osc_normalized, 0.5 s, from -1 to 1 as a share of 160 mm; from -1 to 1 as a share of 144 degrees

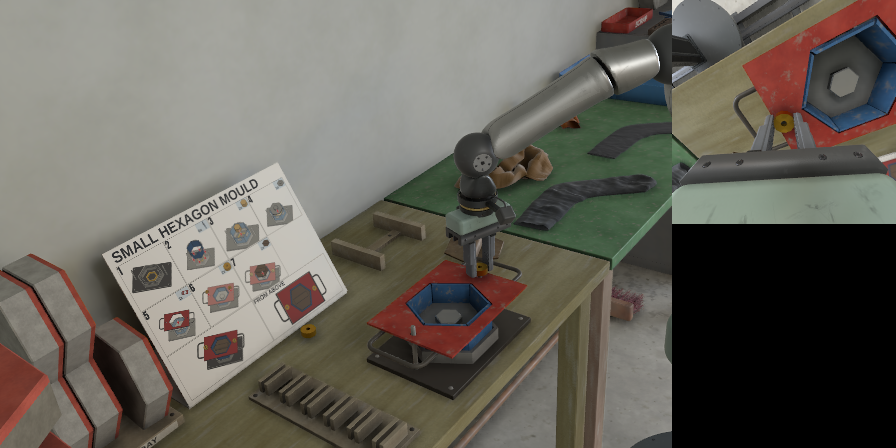R 337 -371 905, 0 0 -100, 94 -35 0, 27. Base. Camera 1370 288 1660, -63 -62 -46, -65 75 -11

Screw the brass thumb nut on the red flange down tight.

[0.000, 0.001, -0.001, 0.001, 0.000, -0.389, 1.00, 0.000, 0.000, 0.000]
